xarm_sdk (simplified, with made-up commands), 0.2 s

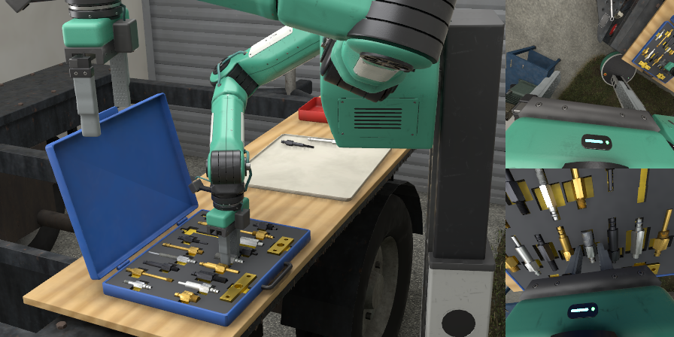R 359 -19 38, 1 -1 -100, -33 -94 0, 29. L 389 560 550, 0 0 -100, 0 -100 0, 110. Base. Camera 64 1437 827, 15 -92 -37, -99 -15 -4
right.set_servo_cartesian([359.1, -19.0, 38.4, 179.8, -0.8, -19.1])
right.set_gripper_position(227)
left.set_servo_cartesian([389.2, 560.3, 549.7, 179.9, 0.1, 0.0])
left.set_gripper_position(850)
base.move(0.0, 0.0, 0.0)

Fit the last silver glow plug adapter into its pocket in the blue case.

right.set_servo_cartesian([359.2, -19.7, 42.1, 179.8, -0.8, -19.1])
left.set_servo_cartesian([389.0, 560.0, 549.8, 180.0, 0.0, 0.0])
base.move(0.0, -0.1, 0.0)
